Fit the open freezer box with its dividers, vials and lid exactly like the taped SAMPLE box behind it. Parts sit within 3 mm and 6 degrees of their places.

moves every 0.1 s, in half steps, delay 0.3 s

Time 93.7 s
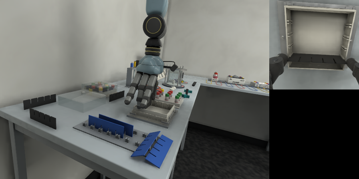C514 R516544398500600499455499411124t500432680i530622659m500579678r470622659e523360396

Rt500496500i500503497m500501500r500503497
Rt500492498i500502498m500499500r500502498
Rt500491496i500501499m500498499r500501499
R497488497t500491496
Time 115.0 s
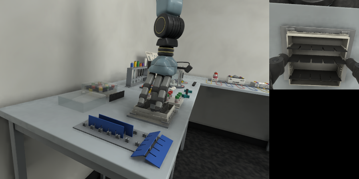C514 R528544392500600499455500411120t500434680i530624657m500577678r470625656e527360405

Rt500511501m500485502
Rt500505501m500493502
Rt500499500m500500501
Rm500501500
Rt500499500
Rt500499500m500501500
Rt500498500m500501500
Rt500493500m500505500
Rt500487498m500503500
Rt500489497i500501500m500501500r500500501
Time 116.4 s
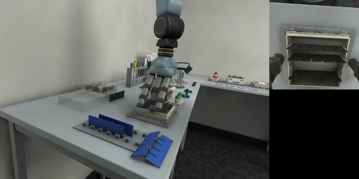C514 R528544392500600499455500411137t500422679i530624657m500583678r470625656e527360405

R476462521501500501500
R449476545501502504500
R425494566504504507500
R415500579504504510500
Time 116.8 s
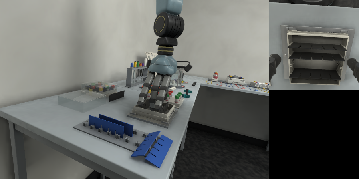C514 R527541392500600499455499411139t500418676i530625657m500581678r470625657e527357404

R412500578506504513500
R410498580508506515500
R412500578508506515500
R413500577506504513500
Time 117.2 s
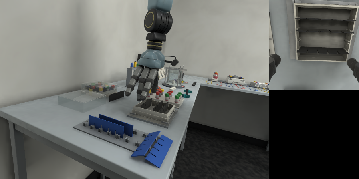C514 R512538406495600502453499412140t500418676i530625657m500581678r470625657e528355403

R422498572505504512500
R431498561505504512500
R445502549
R458510537502500506500
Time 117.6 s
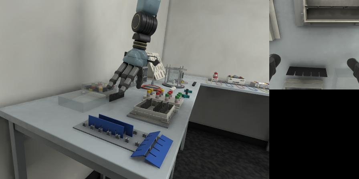C514 R496538420487599506451499413140t500418676i530625657m500581678r470625657e528357405

R475510523503500503500
R491506511
R499500501
hold
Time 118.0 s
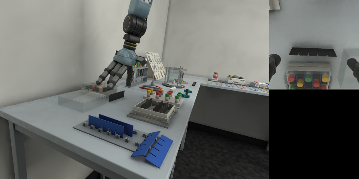C514 R484538431482598508449498414140t500418676i530625657m500581678r470625657e528361407

R500500500
R500504500
R503520503
R504540507
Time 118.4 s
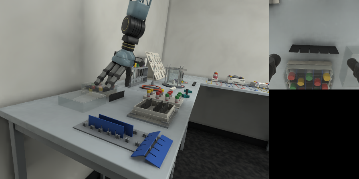C514 R482539432482598509449498414140t500418676i530625657m500581678r470625657e527362407

R502544506
R501536501
R499518499500500503500
hold
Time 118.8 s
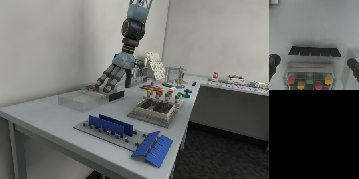C514 R483543433482598509449498414140t500418676i530625657m500581678r470625657e527366409

hold
hold
hold
R503500500501500499500
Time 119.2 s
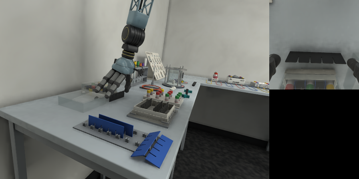C514 R483548433481598509449498414140t500418676i530625657m500581678r470625657e527370412

hold
hold
R500498500
hold
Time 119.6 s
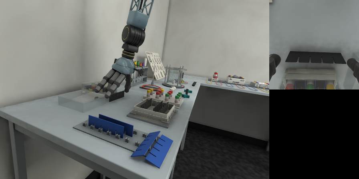C514 R483548433481598509449498414140t500418676i530625657m500581678r470625657e526370411

hold
hold
Rt500509502i500503497m500490502r500501499
Rt500513503m500489502
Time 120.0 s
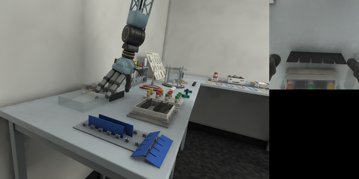C514 R483548433481598510449499414140t500418676i530625657m500581678r470625657e526370410

Rm500489502
Rt500510502i500503497m500489502r500501499
Rt500509501m500489501
Rt500511502
Rt500513502
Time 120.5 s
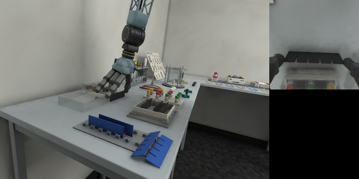C514 R483548433481598510449499414122t500427678i530626656m500572679r470626656e526370410

Rt500515502
Rt500516502m500489502
Rt500516502
hold
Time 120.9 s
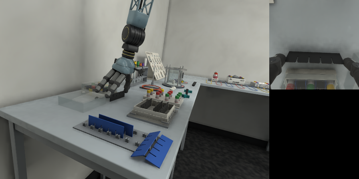C514 R483548433481598510449499414120t500430679i530627654m500573679r470626655e526370410

hold
hold
R501476499
R506448495
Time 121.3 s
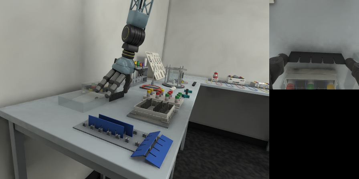C514 R483548433481598510449499414120t500434680i530627654m500577679r470626655e526370410

R523426477499498501500
R548428455496496501500
R572452433496496501500
R590480420496496501500
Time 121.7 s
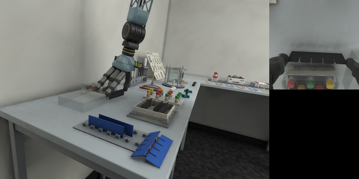C514 R484541432481598510449499414120t500434680i530627654m500577679r470626655e528361409

R596498409496496501500e542486553
R595500408494494502500e542494556
R590498415494494502500e537504550
R583500421493496501500e527508540
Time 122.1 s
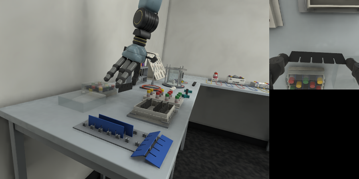C514 R496533421480598507451496413120t500434680i530628654m500577679r470626655e535353413

R569500433494498500500e519512534
R557502447497498500500e511516525
R536512468
R518522484
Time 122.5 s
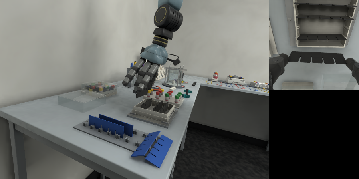C514 R514533403478597503454493411120t500434680i530628654m500577679r470626655e542353423

R504520496
hold
hold
hold
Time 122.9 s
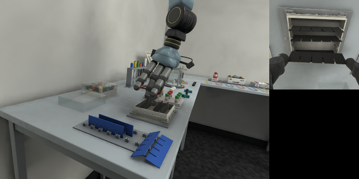C514 R522535395478597502455492411120t500434680i530628654m500577679r470626655e543357427

hold
hold
R500504497501500499500
R500508497
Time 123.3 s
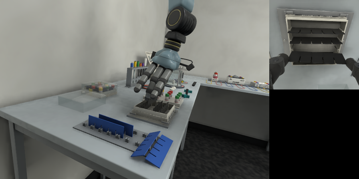C514 R523536395478597502455492411120t500434680i530628654m500577679r470626655e542358427

R499510499503500500500
R501510504
R502508506
R502508506501500499500
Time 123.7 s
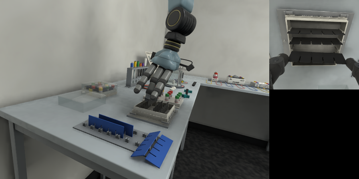C514 R523537395478598503455493411120t500434680i530628654m500577679r470626655e541359426

R500508500507500496500
R499510496510500494500
R496510493509500495500
R498508494506500498500
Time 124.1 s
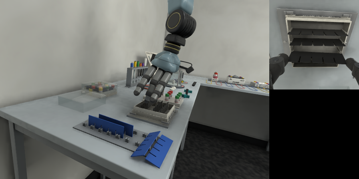C514 R523539396478598504455493411120t500434680i530628654m500577679r470626655e540361426

R501508499
R501510499
R499512499
R500512500
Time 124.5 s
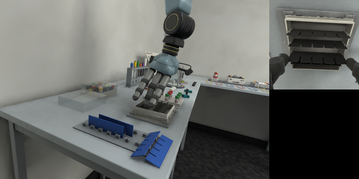C514 R522541395481598509455500411120t500435680i530628654m500578678r470626655e534362417

R500512500
R500508500
R500504500
hold
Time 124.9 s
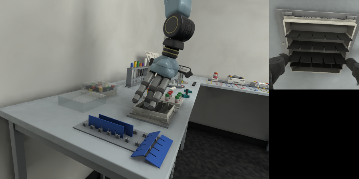C514 R522543395481598510455500411120t500435680i530628654m500578678r470626655e533364418

hold
Rt500511501m500485503
Rt500505501i500501500m500493502
Rt500499500i500501500m500500501
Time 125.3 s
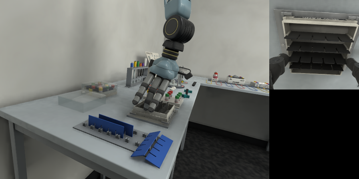C514 R522544395481598510455500411120t500435680i530628654m500577678r470626655e532365418

Rm500501500
Rt500499500
Rt500499500
Rt500498500i500502498m500501500
Rt500496500m500504500
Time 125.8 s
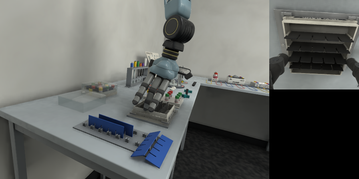C514 R522544395481598510455500411123t500433680i530628654m500579679r470626655e532365418

Rt500496500
Rm500501500
Rt500491498i500502498r500499501
Rt500490497i500501499m500498500
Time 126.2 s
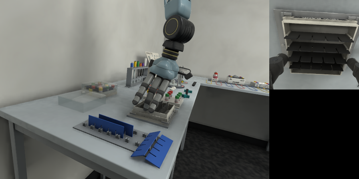C514 R522544395481598510455500411126t500431680i530624657m500581678r470626655e532365418

R497488497m500498500
R493466493500502500500t500493497r500499501e506466489
R477460475499516499500
R458476449496542496500
